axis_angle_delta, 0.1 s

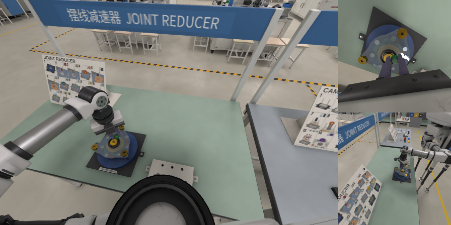R 585 179 912, 0 0 -100, 34 -94 0, 19. Base. Head -9 49. Camera 247 -12 1414, 65 -10 -75, -15 -99 0

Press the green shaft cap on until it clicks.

position: -1.4 1.7 -0.6; rotation: 0.70 -0.10 0.71 0.7; gripper: 0.0
base: 0.0 0.0 0.0
